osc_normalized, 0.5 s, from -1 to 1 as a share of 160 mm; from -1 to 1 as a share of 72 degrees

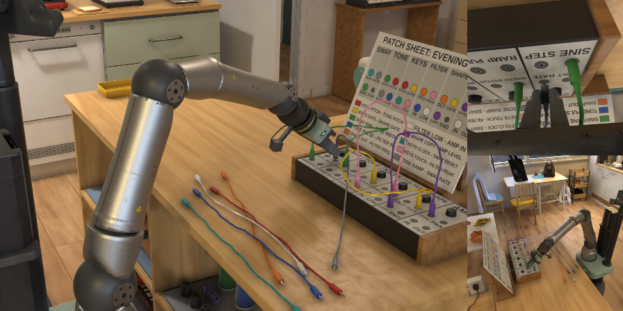R 676 148 90, 70 0 -71, 1 100 1, 11. Base. Camera -234 -982 677, 45 80 -39, 87 -49 0

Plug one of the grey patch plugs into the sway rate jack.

[0.000, 0.000, -0.075, 0.001, -0.002, 0.000, 1.00, 0.000, 0.000, 0.000]
